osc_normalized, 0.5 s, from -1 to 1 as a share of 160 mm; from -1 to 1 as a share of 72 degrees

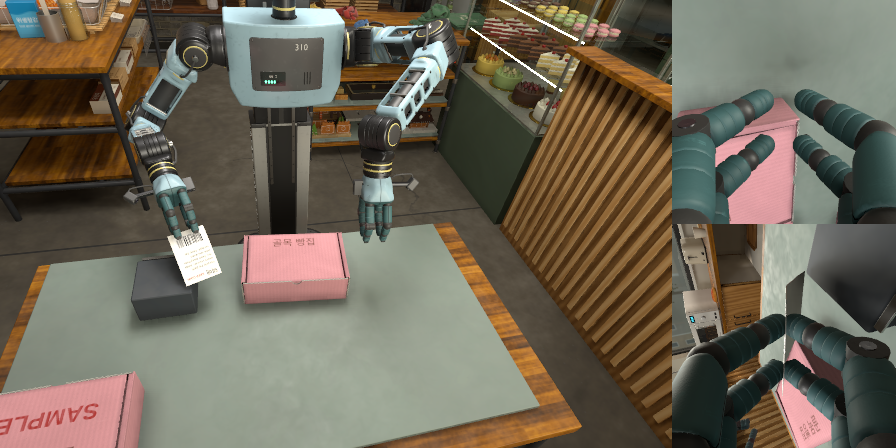R 538 -278 164, 85 29 -43, -41 -13 -90, 0, tips 18 -4 131, 19 7 131, -19 6 130, -19 -6 130. L 613 121 174, 34 -3 -94, 94 -9 34, 13, tips 19 14 131, 19 -15 131, -19 -15 131, -19 15 132. Base. Camera 1206 -145 776, -71 21 -67, 22 97 7

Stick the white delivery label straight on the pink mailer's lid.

[0.094, 0.389, 0.009, 0.001, 0.001, 0.283, 1.00, 0.000, 0.000, 0.000, 0.000, 0.000, 0.000, 0.000, 0.000, 0.000, 0.000, 0.000, 0.000, -0.005, -0.026, 0.005, 0.001, 0.000, 0.007, 0.76, 0.000, 0.000, 0.000, 0.000, 0.000, 0.000, 0.000, 0.000, 0.000, 0.000, 0.000, 0.000, 0.000, 0.000, 0.000]
